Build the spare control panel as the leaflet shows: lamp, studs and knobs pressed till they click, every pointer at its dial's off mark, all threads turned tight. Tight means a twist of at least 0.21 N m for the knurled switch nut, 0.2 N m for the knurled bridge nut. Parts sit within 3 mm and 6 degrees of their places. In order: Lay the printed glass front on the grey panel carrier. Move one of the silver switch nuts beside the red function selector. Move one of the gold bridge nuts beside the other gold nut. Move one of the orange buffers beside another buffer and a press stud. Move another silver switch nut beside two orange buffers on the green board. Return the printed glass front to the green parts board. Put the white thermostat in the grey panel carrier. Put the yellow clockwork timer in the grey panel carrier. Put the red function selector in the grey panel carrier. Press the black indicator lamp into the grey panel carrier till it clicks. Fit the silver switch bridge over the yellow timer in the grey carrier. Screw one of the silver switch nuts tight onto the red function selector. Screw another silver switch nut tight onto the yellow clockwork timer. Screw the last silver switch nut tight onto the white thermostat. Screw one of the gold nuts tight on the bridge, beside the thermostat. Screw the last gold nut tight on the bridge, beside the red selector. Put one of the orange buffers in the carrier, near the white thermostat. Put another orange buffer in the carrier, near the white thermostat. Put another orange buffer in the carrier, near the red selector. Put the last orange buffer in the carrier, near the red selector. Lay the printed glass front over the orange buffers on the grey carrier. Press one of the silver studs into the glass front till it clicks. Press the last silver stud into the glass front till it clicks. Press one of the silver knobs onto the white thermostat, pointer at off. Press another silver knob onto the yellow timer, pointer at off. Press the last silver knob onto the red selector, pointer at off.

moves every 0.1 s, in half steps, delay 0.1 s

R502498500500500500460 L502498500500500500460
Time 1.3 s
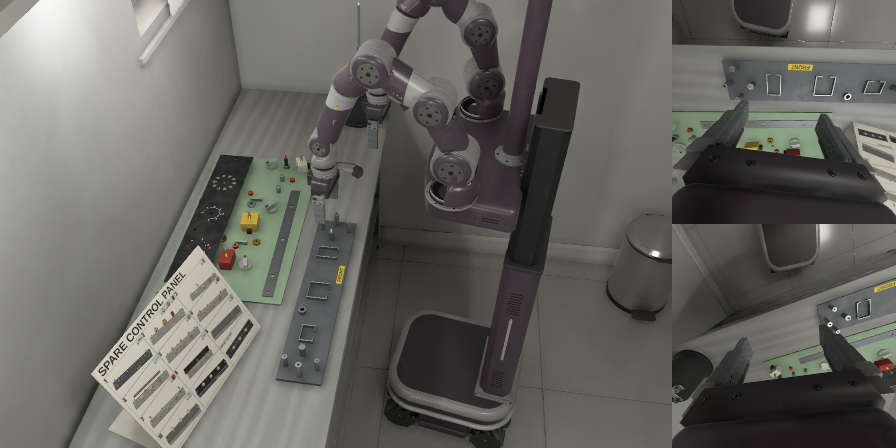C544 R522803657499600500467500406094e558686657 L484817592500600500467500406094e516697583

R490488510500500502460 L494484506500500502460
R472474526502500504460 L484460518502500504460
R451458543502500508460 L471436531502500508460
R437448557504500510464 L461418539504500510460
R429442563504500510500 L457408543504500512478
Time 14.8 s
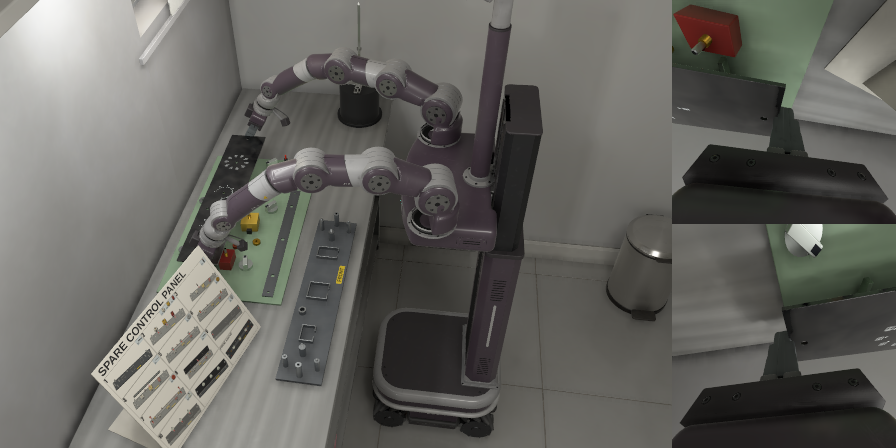C544 R419847720454588509484502401000e507764691 L397849569453588506485499401000e488761566

B434508500
B431508500
B431508500
B433508499
B436508499
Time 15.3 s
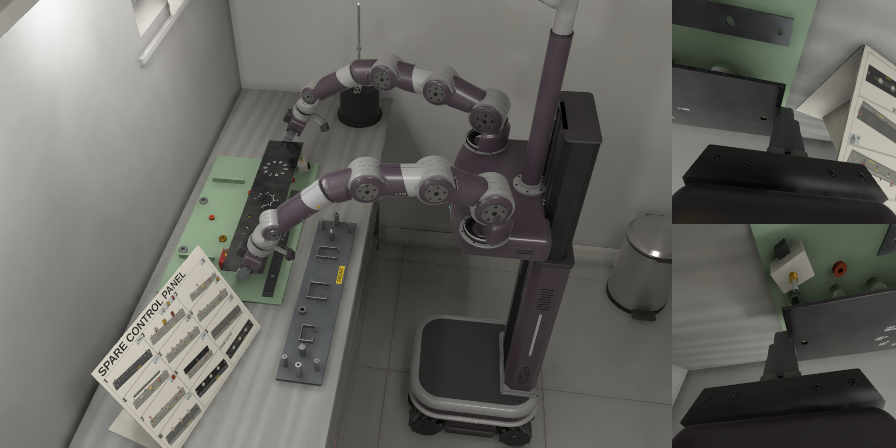C544 R453847710454588509484502401000e541764681 L431849559453588506485499401000e521761556

B442507500
B450506500
B459505500
B469504500
B480502500
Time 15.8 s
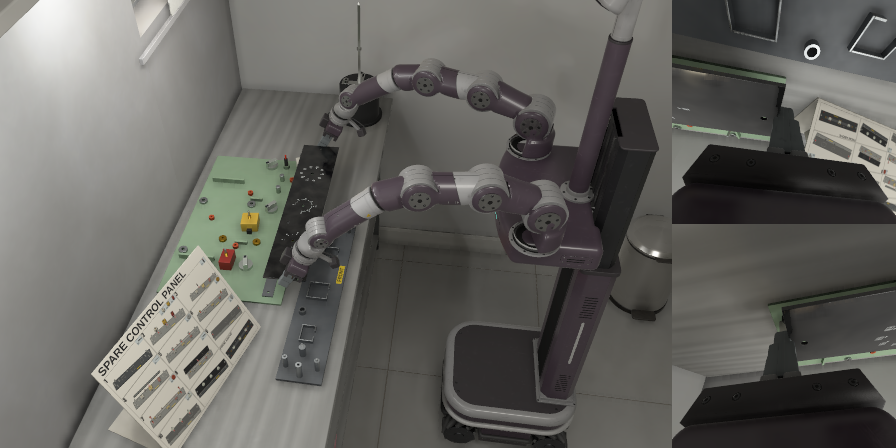C544 R479847703454588509483502401000e565765674 L457849552453588506485499401000e545762550

B491501500
hold
B500502500
B500503500
L507488509 B499504500
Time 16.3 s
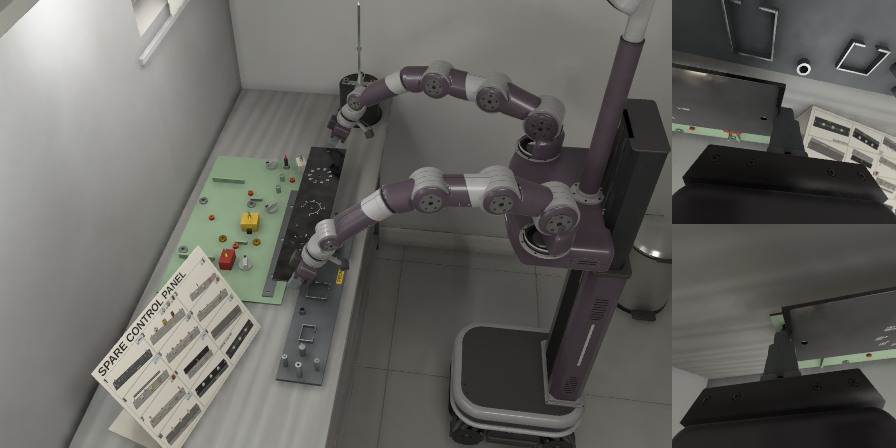C544 R482848702454588509483501401000e567765673 L459849551453588506485499401000e547762548

B499505500
B498507500
B498508500
B498508500
B498509500
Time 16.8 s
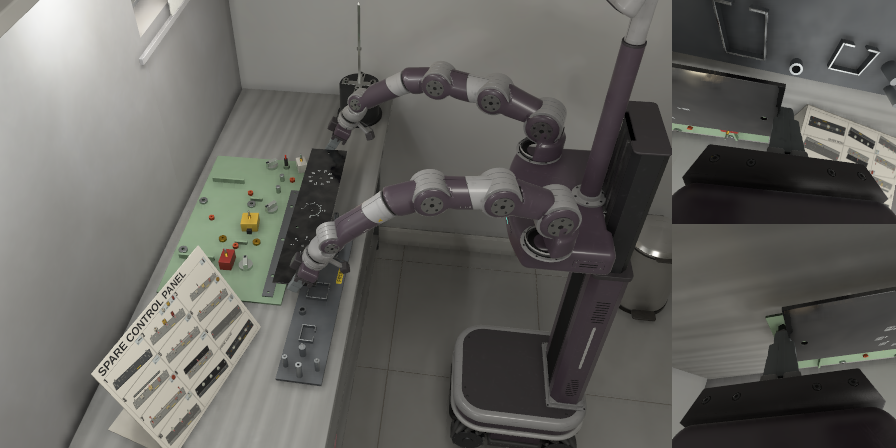C544 R483847698454588509483502401000e567764670 L460849547453588506485499401000e548762545

B498510500
B497510500
B497510500
B497510500
R500494486 B497511500
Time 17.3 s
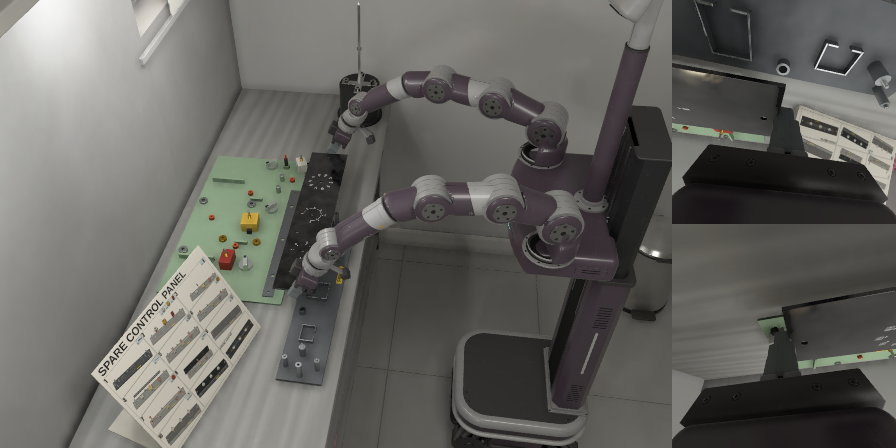C544 R483847693454588509483502401000e568764664 L460849542453588506485499401000e548762539

B497511501
B498510501
B498510500
B498509500
B497509500
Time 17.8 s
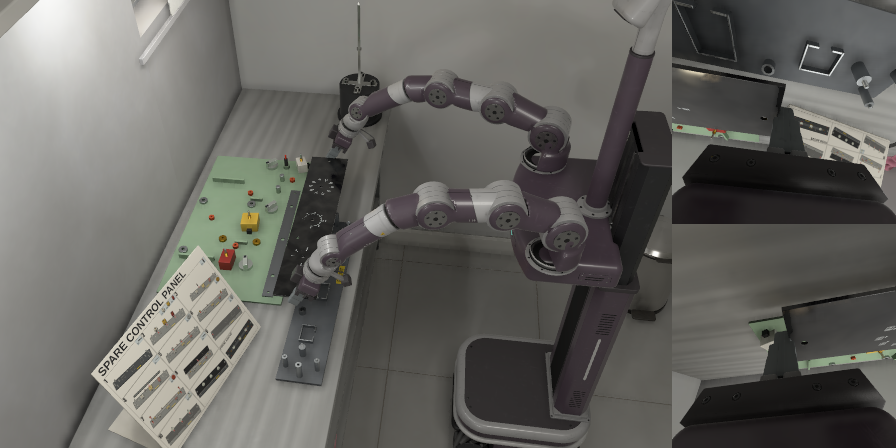C544 R483847687454588509483502401000e568764659 L461849536453588506485499401000e549762534

B498508500
B498507500
B499505500
B499504500
B499504500
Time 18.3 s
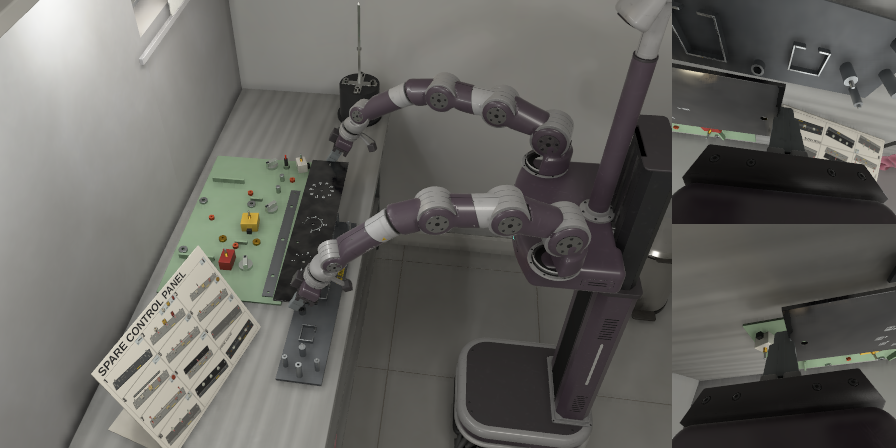C544 R484847683454588509484502401000e569764655 L461849532453588506485499401000e549762531

hold
hold
B500501500
hold
B499503500
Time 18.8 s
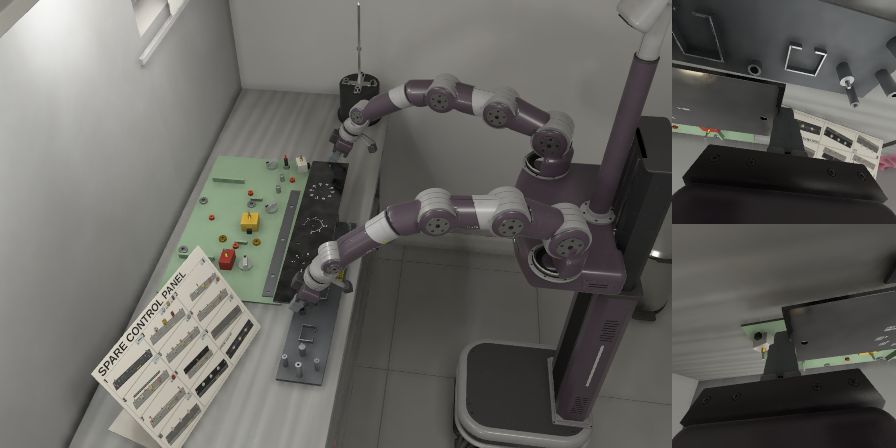C544 R484847683454588509484502401000e569764654 L461849531453588506485499401000e549762530

B499504500
B498505500
B498506500
B498508500
B498508500
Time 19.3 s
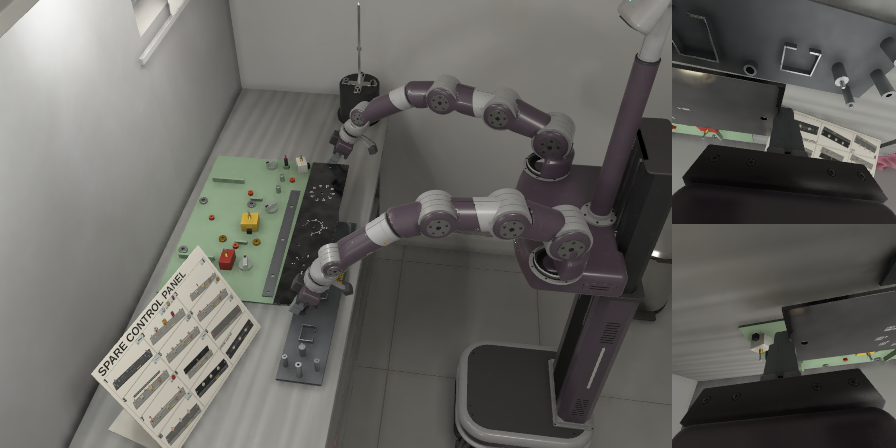C544 R484847680454588509484502401000e569764651 L462849529453588506485499401000e549762527

B498509500
B498510500
B497510500
B497510500
B497511500
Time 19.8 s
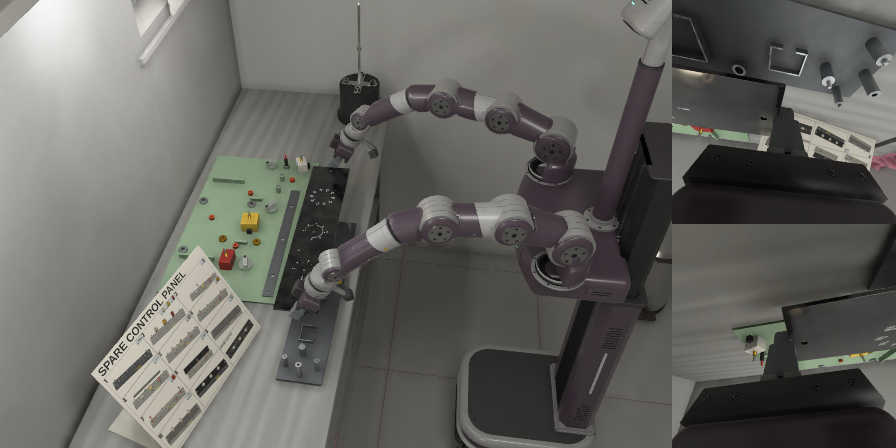C544 R484847675454588509484502401000e570764646 L462849524453588506485499401000e550762521

B497511500
B497510501
B498510501
B498510500
B497510500
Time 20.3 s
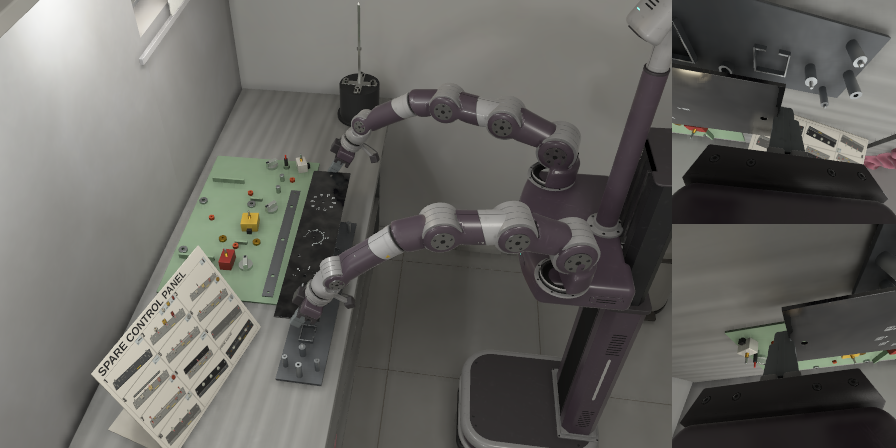C544 R485847669454588509484502401000e570764641 L463849518453588506485499401000e550762516

B497509500
B498508500
B499506500
B499505500
B499505500
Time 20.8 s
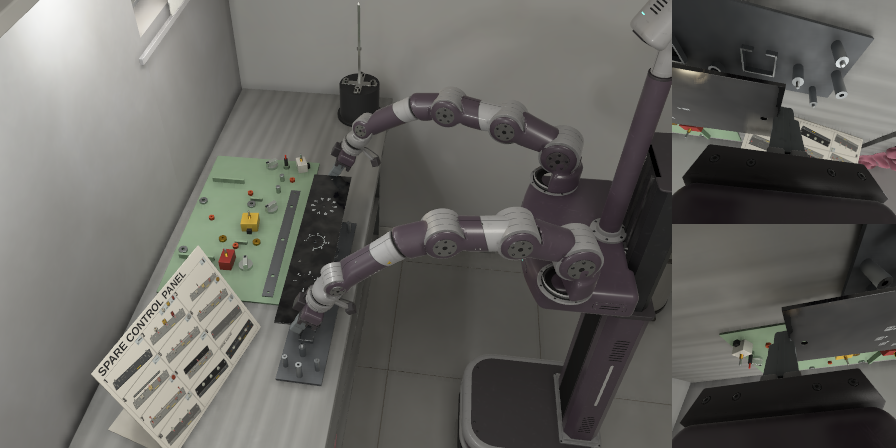C544 R485847665454588509484502401000e570764637 L463849513453588506485499401000e551762512

B499504500
hold
hold
B499501500
B499502500
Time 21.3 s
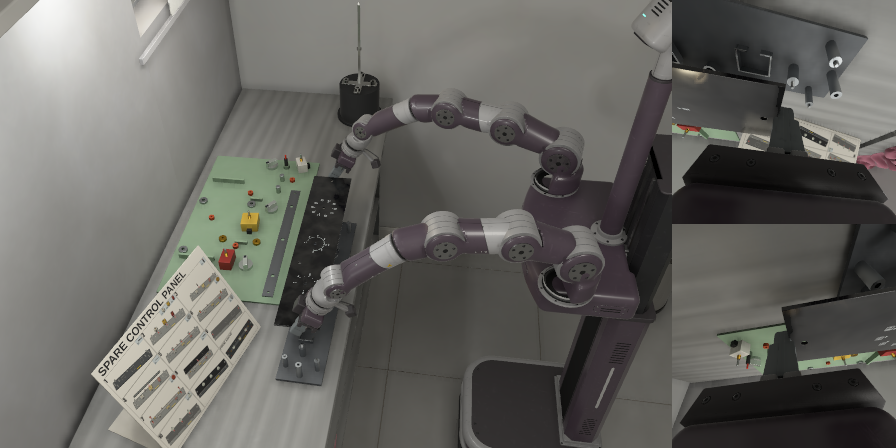C544 R485847663454588509484502401000e570764635 L463849512453588506485499401000e551762511

B499503500
B499504500
B499505500
B499506500
B498507500
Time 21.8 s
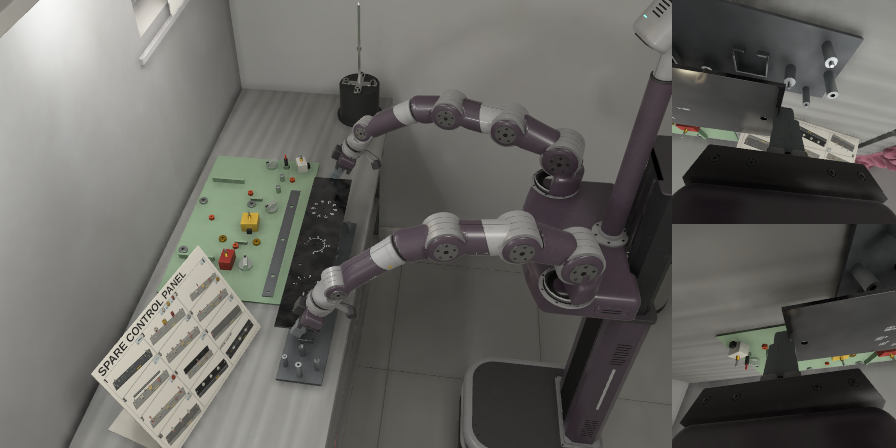C544 R486847661454588509484502401000e571764633 L464849510453588506485499401000e551762508

B498508500
B498509500
B497510500
B497510500
B497511500
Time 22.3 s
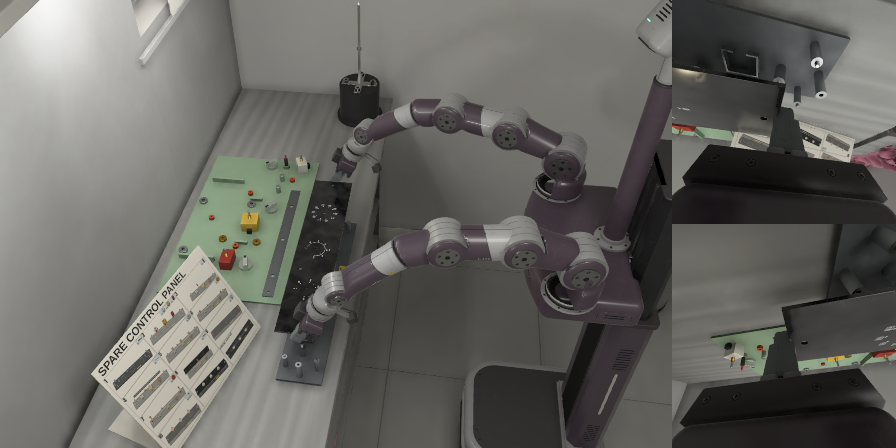C544 R486847657454588509484502401000e571764628 L464849506453588506485499401000e552762503

B497511500
B497511500
B498510500
B498510500
B497510500
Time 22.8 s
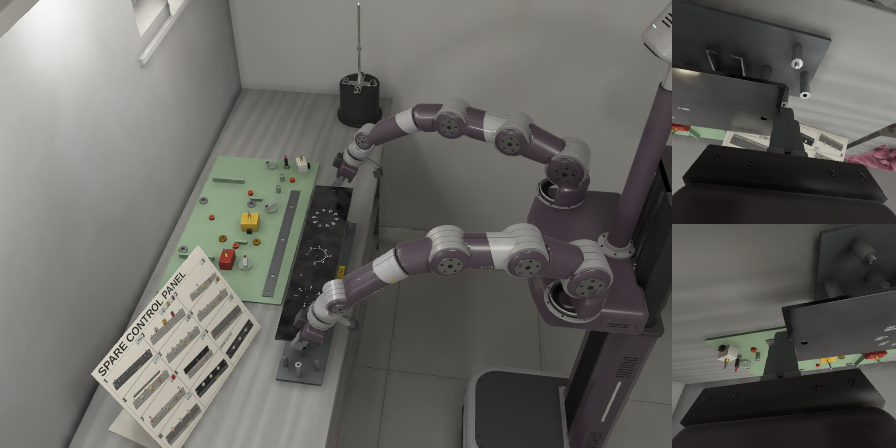C544 R487847651454588509484502401000e572764623 L465849500453588506485499401000e552762498

B497510501
B498509501
B498508500
B498506500
B498505500
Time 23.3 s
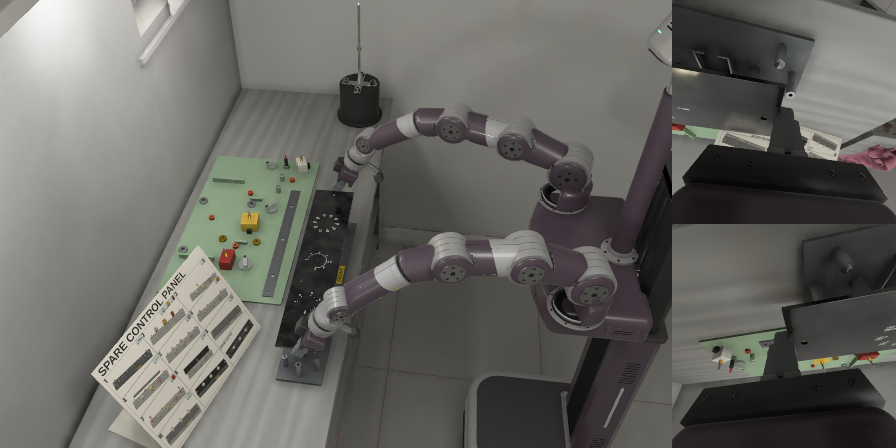C544 R487847646454588509484502401000e572764618 L465849495453588506485499401000e553762493

B499505500
B499504500
B500502500
hold
hold
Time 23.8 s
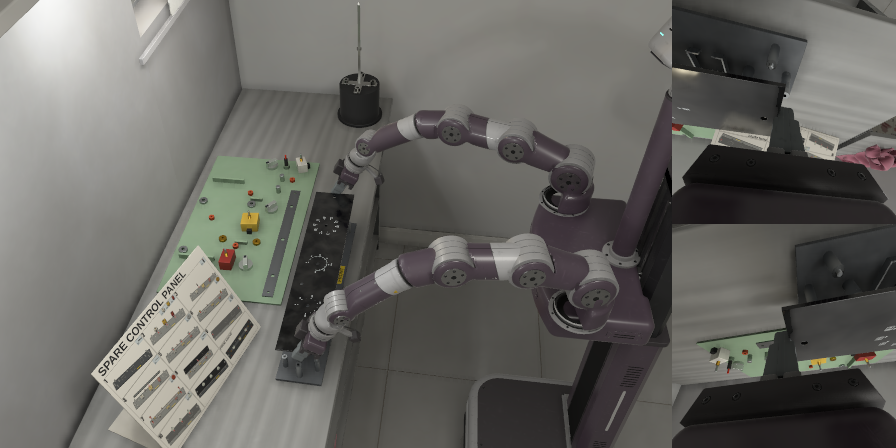C544 R487847644454588509484502401000e572764616 L465849493453588506485499401000e553762492

hold
hold
hold
R513490472498502502500 L500490500504504501500
R523488457498504502500 L498488489504508501500
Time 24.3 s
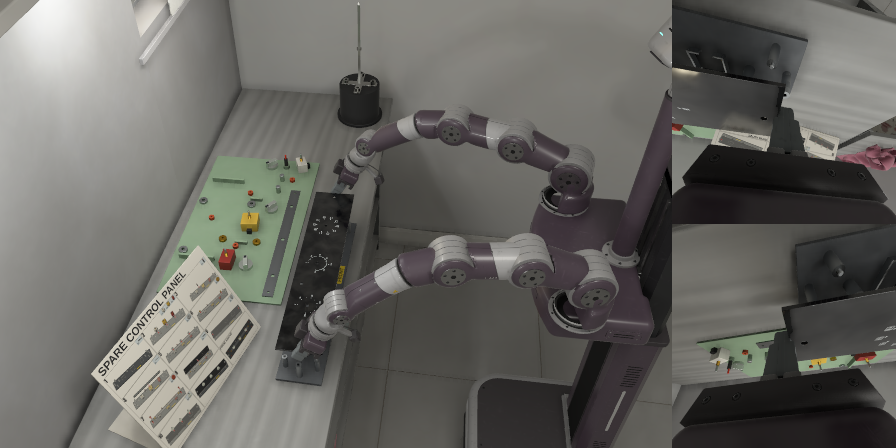C544 R487847644454588509484502401000e572763616 L465849493453588506485499401000e553762491

R528488452496504499500 L499488484504508501500
R527492456496504497500 L500490486502508500500
R517494468 L500492498
hold
R500496486496498499500 L502494512
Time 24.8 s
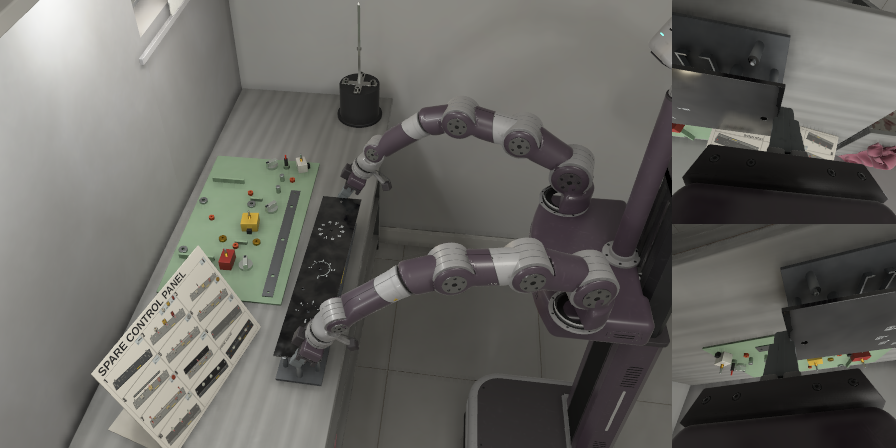C544 R493846638454588511479502402000e574755612 L464848487455589508481499402000e552763488

hold
hold
hold
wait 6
R498498486 L510496512
R495502483 L516500513
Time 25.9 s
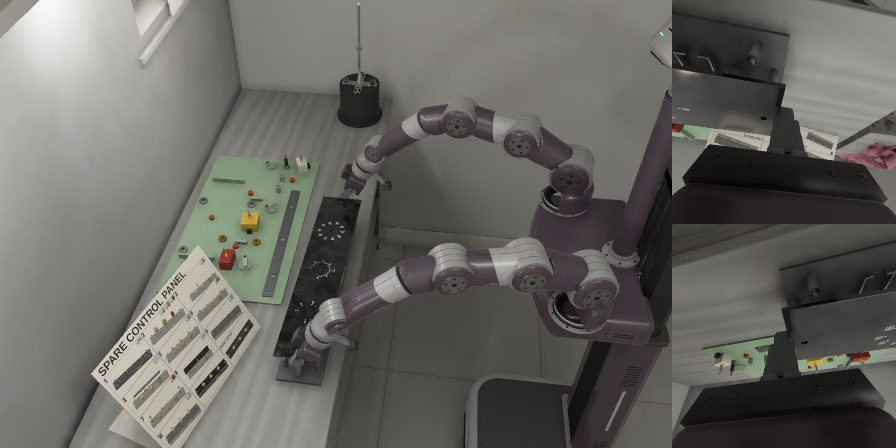C544 R493846638454588511479502402000e574756612 L464848487454589508481499402000e553763488

R495510483 L516510513
R497518481 L510518516504502501500
R499522482 L505524517
R499524482 L503522517
R499520482 L505520517
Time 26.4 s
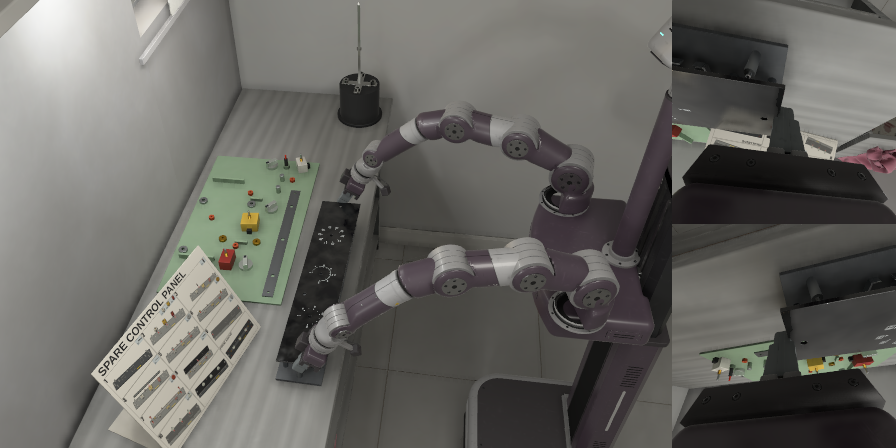C544 R492852638455588511479502402000e572760613 L466854487453588507481498402000e552766488

R501514482 L505514517
R501510482 L505510517
R499506482 L505506517
R499502482
L505498517
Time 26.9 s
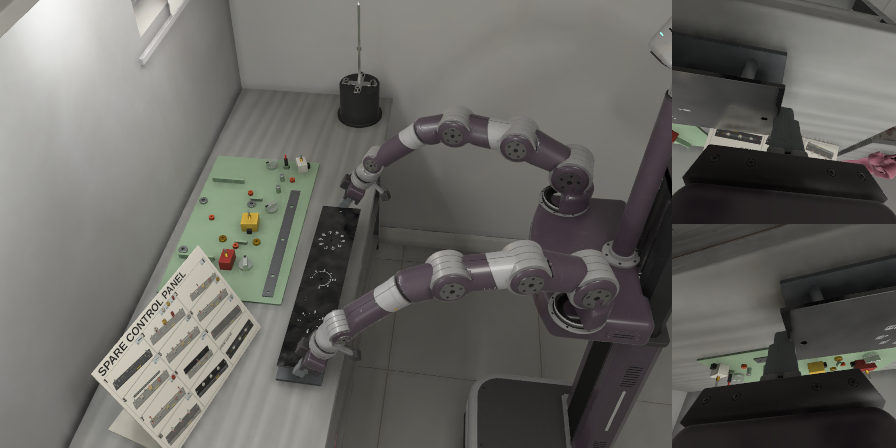C544 R492856637455588511479502402000e572763613 L466858487453588507481498402000e552769488

hold
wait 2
R499498482 L505498517
R499500482 L505500517
R499502482 L505502517
R499502482 L505502519
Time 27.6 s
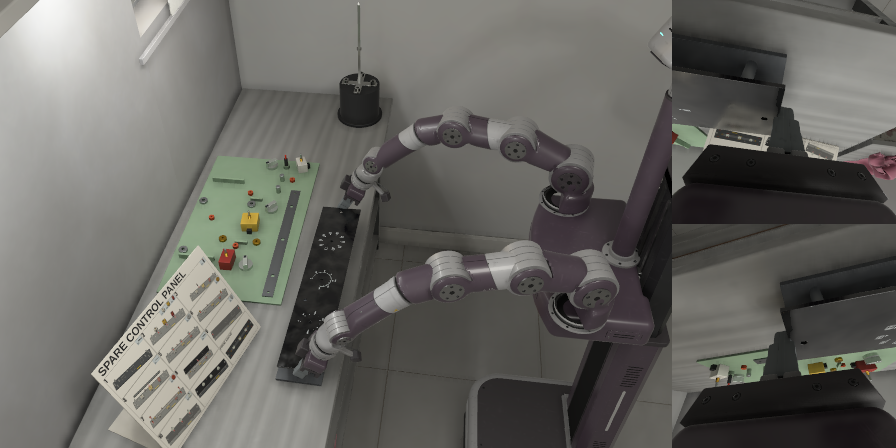C544 R492857637455588511479502402000e572764613 L466859487453588507481498402000e552770488

R499504482 L505502519
R499504482 L505502517
R499502482 L505506517
R499506482 L505508517
R502498500500500500500 L502498500500500500500
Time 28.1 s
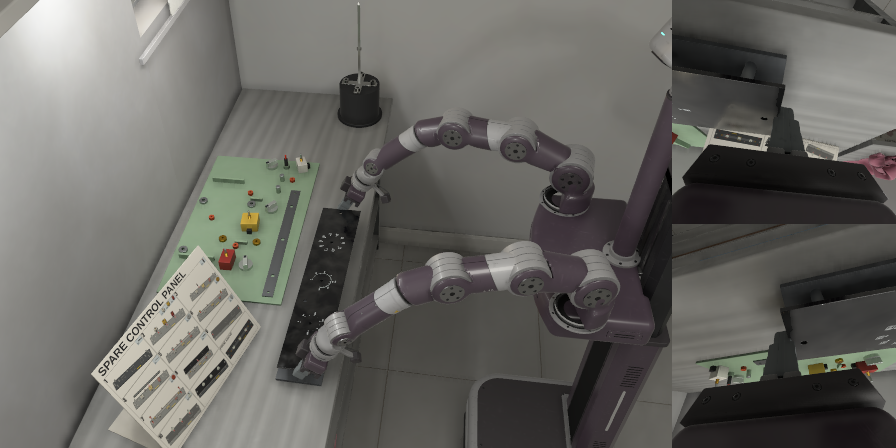C544 R492858637454588512479502402000e571765613 L466860487452588507481498402000e551771488

hold
R500498498
hold
hold
R502496500 L502498498
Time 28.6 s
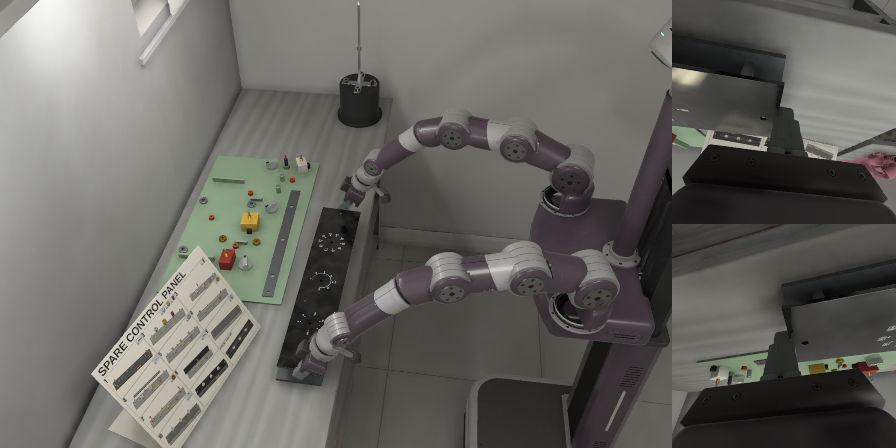C544 R492858638454588512479502402000e571765613 L465860487452588507482498402000e551770488

R503496505 L501498494
R503496507 L502498490
R503498507 L502496490
R503498505
hold
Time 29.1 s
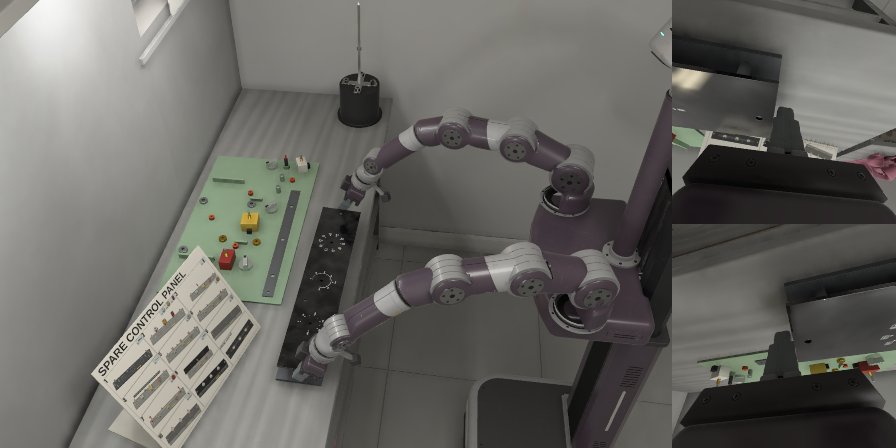C544 R492858639454588512479502402000e572765614 L465860485453588507481498402000e551771487

hold
hold
R502474500 L502474498
R508450499 L508450499
R533432497500500498500 L534432493500500498500
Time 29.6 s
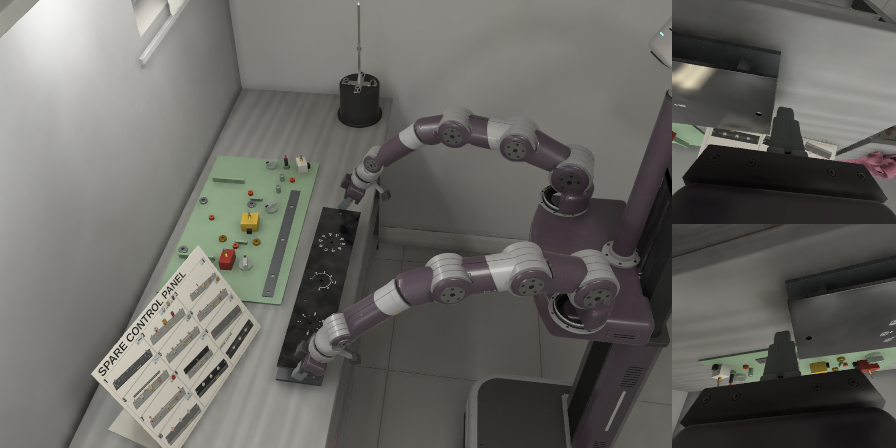C544 R492853639454588512479502402000e573761614 L465855485453588507481498402000e552767487

R564432494499500496500 L567430489499500494500
R593430491497498491500 L596428483499498492500
R613434490496498489500 L614432482500498490500
R619436489496498489500 L621434479500500490500
R621436489496498489500 L623434478498500488500
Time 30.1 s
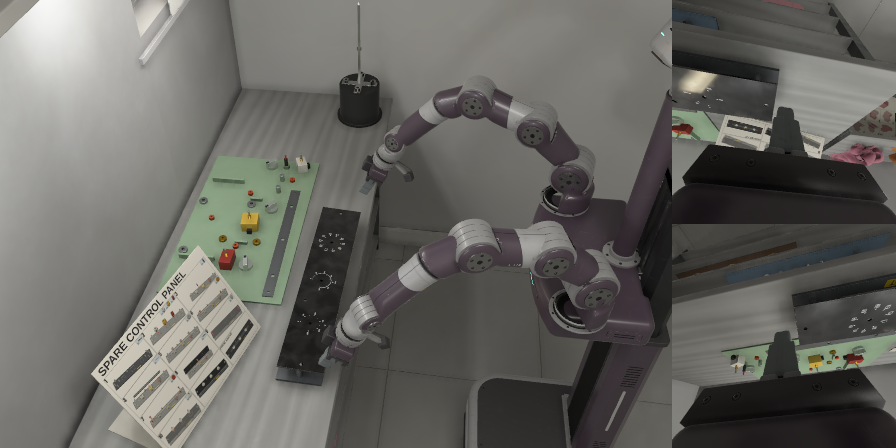C544 R515836637459590510480501402000e586736612 L489837481457590506482498402000e566739485

R622436487498498488500 L621434479498500488500
R622438487498498488500 L621436479498498488500
R622438487496498487500 L623436478500498488500
R621436489496498487500 L623436478500498486500
R621436489496498487500 L623434480498500486500
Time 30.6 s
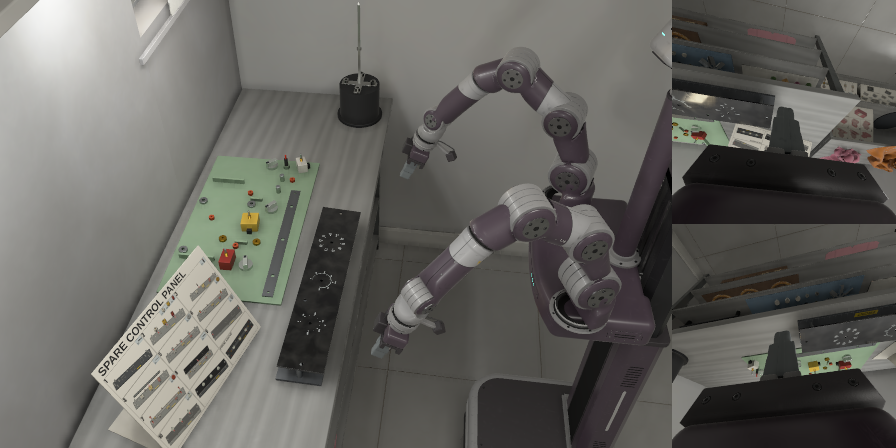C544 R546819635466594507482501402000e609716607 L520820476465594505483499401000e589718484

R619436489496498487500 L623434478498500488500
R619436489496498487500 L623436478498498488500
R621436489498498488500 L623436480498498488500
R621438489498498488500 L621436477498498486500
R615438490498498488500 L617436479500500486500
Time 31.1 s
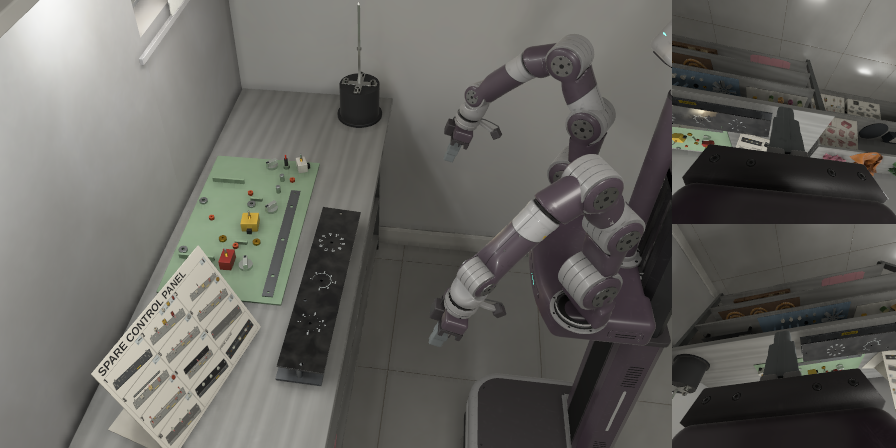C544 R577803632474596505484501401000e634705595 L551803470473596503484499401000e618705489

R597448491498498489500 L600446482500500488500
R572462494497498491500 L575460488
R539480496 L540480492499498494500
R514494498499500494500e505502493 L512494498e496478497
R500500500
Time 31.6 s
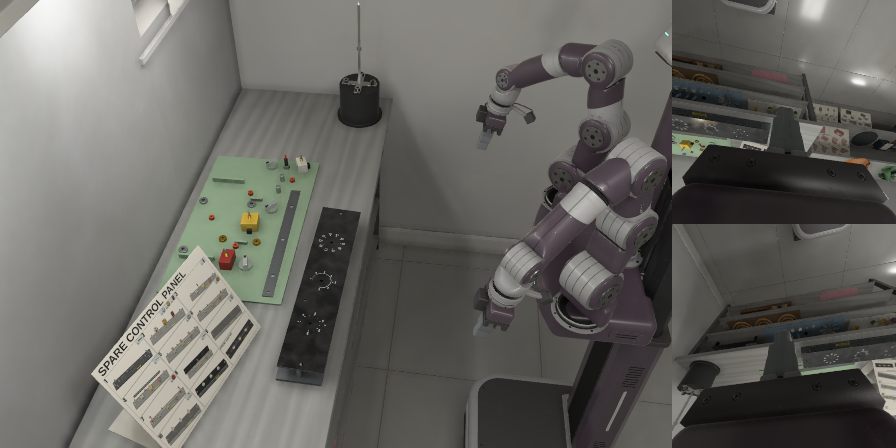C544 R593794631479598503485500401000e645703585 L567794468478598503485500401000e631702495

hold
hold
hold
hold
R502500502
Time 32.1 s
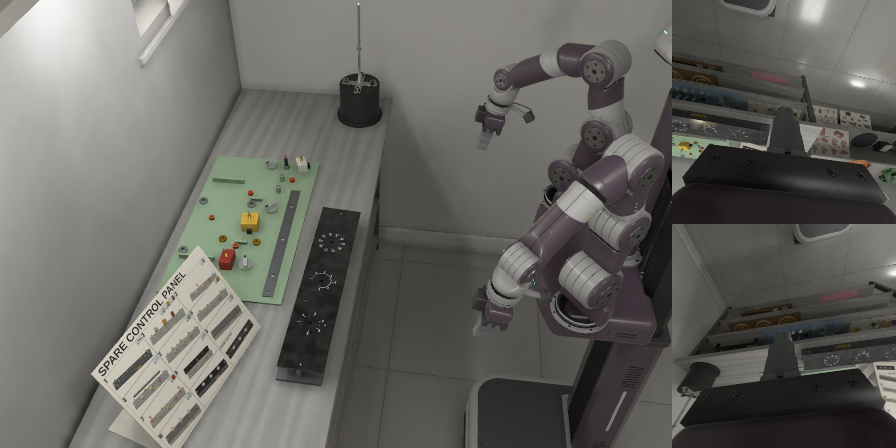C544 R592794631480598503485500401000e645703586 L567795468479598503485500401000e630701494

hold
hold
R500500500
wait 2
B501500497
B505501490
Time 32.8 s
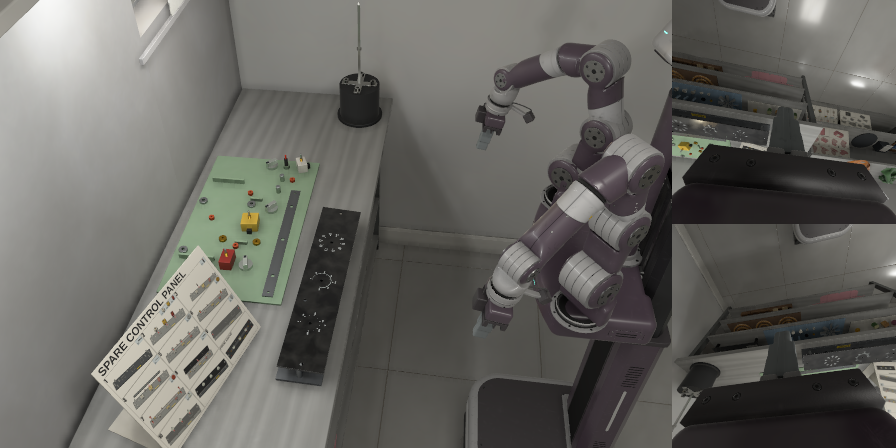C544 R593795631480598503485500401000e645703586 L567795468479598503485500401000e630701494

B511503478
L496500499 B516504466
B522505455
B527506445
B531507436
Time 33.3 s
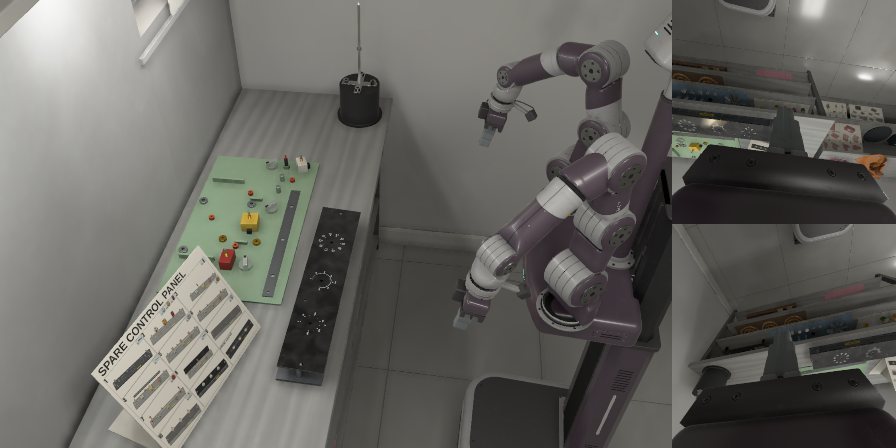C544 R596795636480598506474500404000e642703586 L552795477479598506474500403000e615701497

B534507429
B536507423
B538507420
B539507418
B540507419
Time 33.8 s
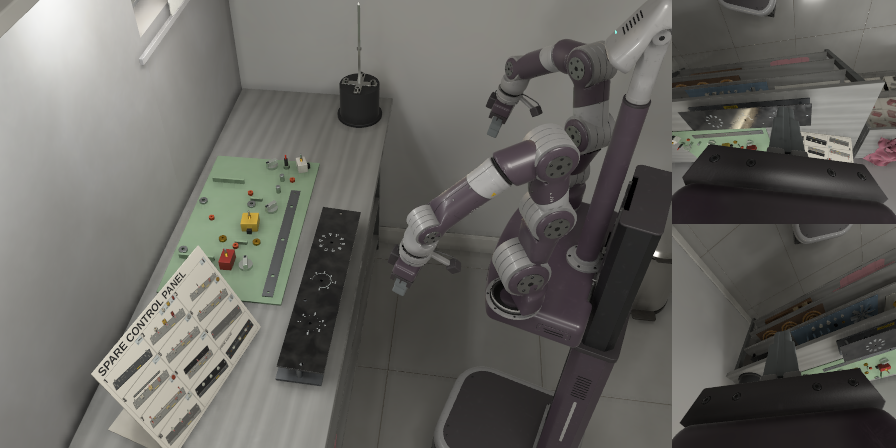C544 R605795648482598511449500414000e636703587 L520795506482598511449500414000e586701509

B539507421
B536507424
B533507430
B530506437
B526506446
